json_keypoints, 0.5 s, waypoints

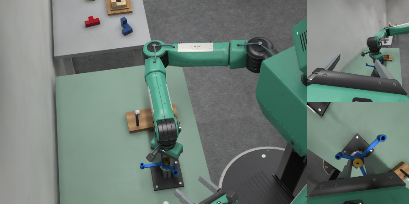R 552 -141 902, 0 0 -100, 53 -85 0, 37. L 604 94 1138, 24 -97 -7, -88 -18 -43, 110. Camera 1011 638 2488, -28 -53 -80, -87 50 -3
{"right": {"points": [552.2, -141.0, 1022.2, 537.2, -116.3, 902.3, 567.4, -164.9, 902.2]}, "left": {"points": [576.0, 209.8, 1146.2, 546.9, 81.6, 1109.6, 661.8, 105.5, 1165.5]}}

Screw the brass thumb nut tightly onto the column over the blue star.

{"right": {"points": [553.2, -141.2, 1022.7, 524.3, -143.2, 902.8, 581.4, -138.8, 902.6]}, "left": {"points": [576.2, 210.3, 1146.1, 547.0, 82.1, 1109.6, 661.9, 105.9, 1165.6]}}
